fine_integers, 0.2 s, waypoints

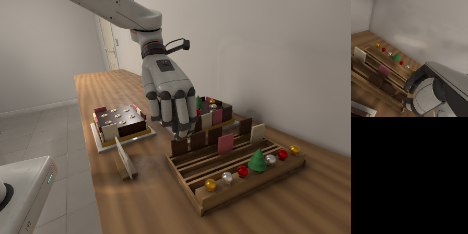R 566 -23 905, 0 0 -100, 8 -100 0, 19, tips 21 47 177, 34 87 178, 9 87 178, -14 57 94, -30 56 85. Camera 438 -406 1121, 27 87 -41, 94 -33 -6
56581,-2302,90490,31345,1258,-39,1889,2102,4652,17654,3377,8660,17797,920,8682,17777,-1370,5676,9353,-3037,5558,8486

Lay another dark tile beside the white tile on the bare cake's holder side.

56637,-2303,89328,31340,1258,-31,1302,2102,5052,17654,3377,8260,17797,920,8282,17777,-1413,5690,9335,-3014,5576,8401
